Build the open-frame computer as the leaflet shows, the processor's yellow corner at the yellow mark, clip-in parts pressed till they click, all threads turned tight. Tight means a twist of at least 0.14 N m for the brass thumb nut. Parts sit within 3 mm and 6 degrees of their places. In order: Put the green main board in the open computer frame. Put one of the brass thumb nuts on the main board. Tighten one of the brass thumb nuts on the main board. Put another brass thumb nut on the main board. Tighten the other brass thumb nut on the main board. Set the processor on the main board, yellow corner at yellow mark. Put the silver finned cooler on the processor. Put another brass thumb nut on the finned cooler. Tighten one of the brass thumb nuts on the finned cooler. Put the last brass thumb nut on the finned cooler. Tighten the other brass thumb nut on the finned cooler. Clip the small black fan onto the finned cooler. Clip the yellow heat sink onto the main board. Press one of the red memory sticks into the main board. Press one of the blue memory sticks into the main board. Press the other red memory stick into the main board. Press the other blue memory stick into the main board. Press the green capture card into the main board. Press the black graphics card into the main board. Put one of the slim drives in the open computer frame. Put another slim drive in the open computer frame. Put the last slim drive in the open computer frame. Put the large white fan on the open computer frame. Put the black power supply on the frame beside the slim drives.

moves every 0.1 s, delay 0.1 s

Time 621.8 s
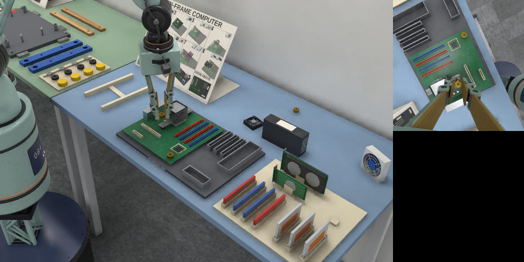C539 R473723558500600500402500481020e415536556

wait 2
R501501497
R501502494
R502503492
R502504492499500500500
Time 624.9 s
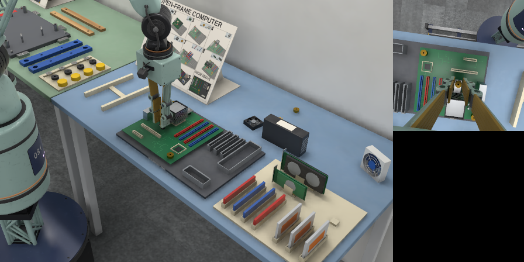C539 R472728555500600500429500571026e419538555

R505498505
R512496512
R511496513
R503498509
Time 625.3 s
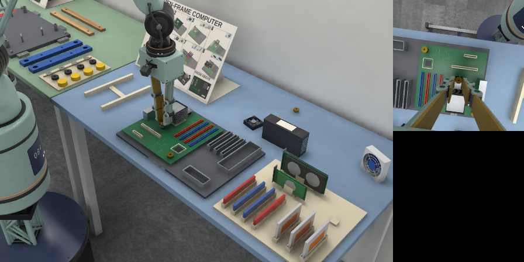C539 R475727558500600499429500571026e419538556

R494500500
R490501493
R486500489
R485500488
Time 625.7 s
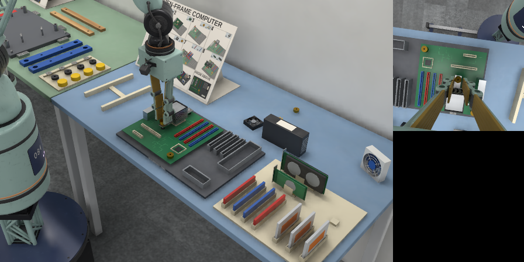C539 R474726557501600499429501571027e418538557

R491500489
R499501490
R508501497
R511500505
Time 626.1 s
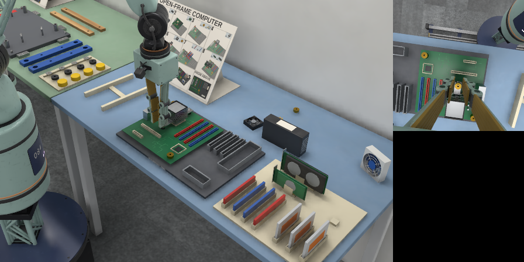C539 R471726553500600500429500571026e417537554

R514500511
R515500512
R509500511
R501500509
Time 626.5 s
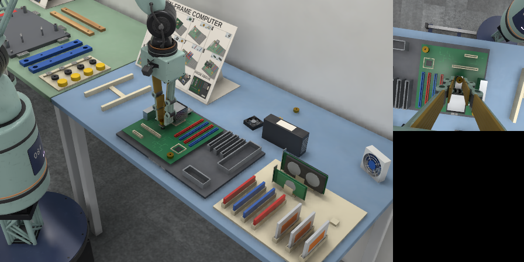C539 R476726557499600499429499571027e419538556

R493500502
R489500495
R486500489
R486500488
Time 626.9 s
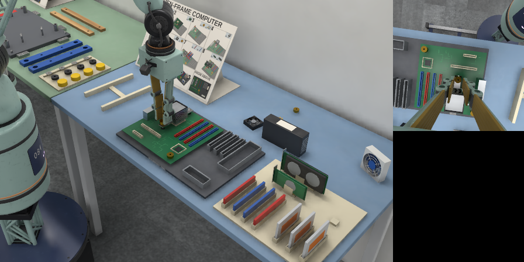C539 R474727557500600499429501571027e418538557

R491500489
R499500491
R507500497
R512501505
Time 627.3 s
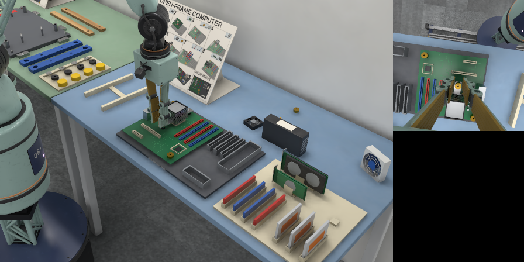C539 R471726553500600500429500571026e417537554

R515501511
R515501512
R509500511
R501500509
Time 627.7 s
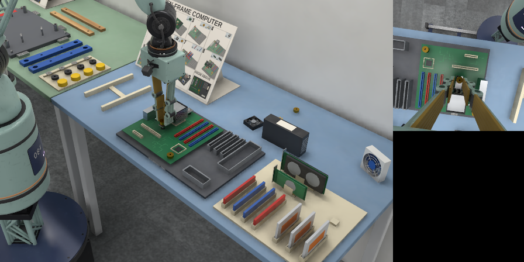C539 R476727557499600499429499571027e419539556

R493500503
R489500495
R486500489
R486500488
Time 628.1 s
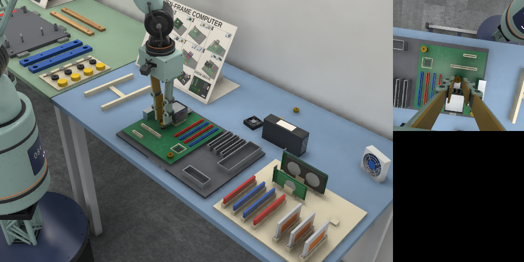C539 R473727557500600499429501571027e419538557

R491500489
R500500490
R507500497
R511500506
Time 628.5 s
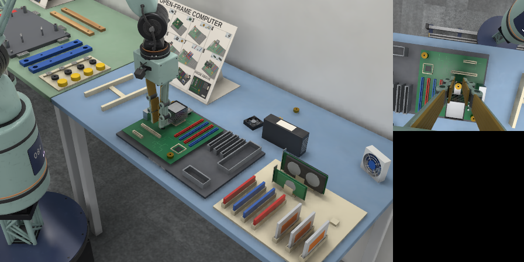C539 R471727553500600500429500571027e417537554

R515500511
R515501512
R509500511
R501500509
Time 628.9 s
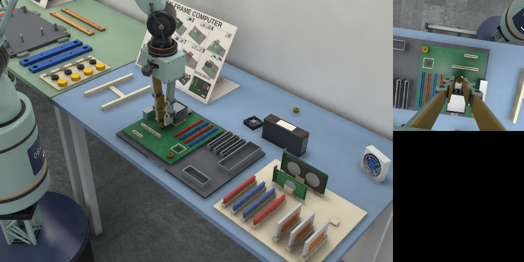C539 R476727558499600499429499571026e420539557

R493500502
R489500495
R486500489
R486500488
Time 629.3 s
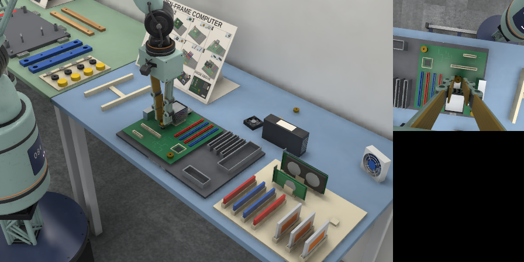C539 R474727557500600499429501571027e419538557

R491500489
R500500491
R507501497
R511501506
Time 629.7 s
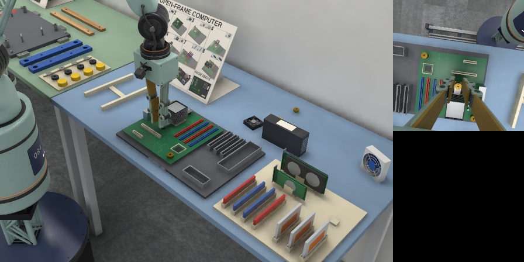C539 R471727553500600500429500571027e417537554

R515501511
R515500512
R509500511
R501500509
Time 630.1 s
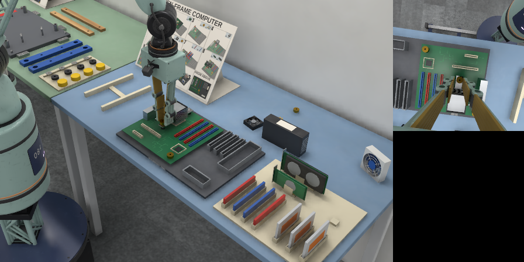C539 R476727557498600500429499571027e420539556

R493500503
R489500495
R486500489
R486500488
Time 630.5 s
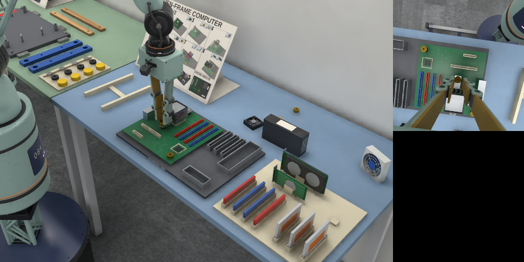C539 R474727557500600499429501571027e419538557

R491500489
R499500491
R507500497
R511500505
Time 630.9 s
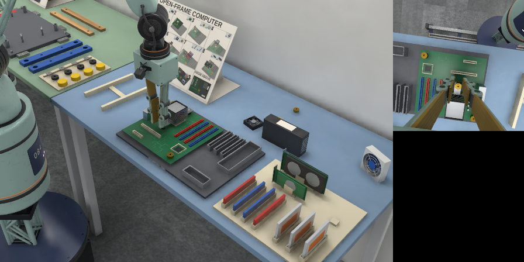C539 R471727553500600500429500571026e417537554

R514501511
R515501512
R505502505
R493503495
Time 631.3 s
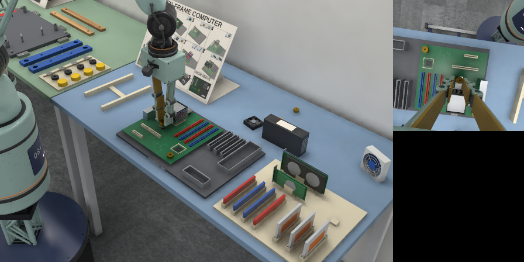C539 R476727557499600500429499571027e420539556

R488503491
R493501495501500499500
hold
hold
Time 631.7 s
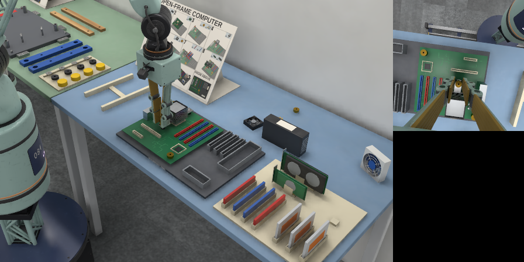C539 R473728555500600500429500571026e419538555

hold
hold
R507499507
R512497513
R509498513
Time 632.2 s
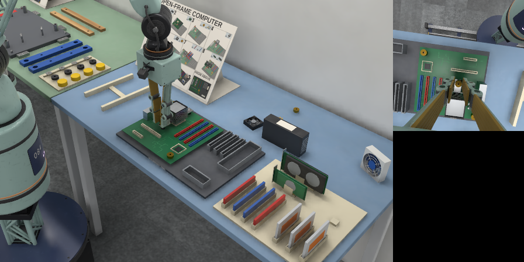C539 R473728555500600500429500571026e419538555

R500499507
R493500498
R488500492
R485500488
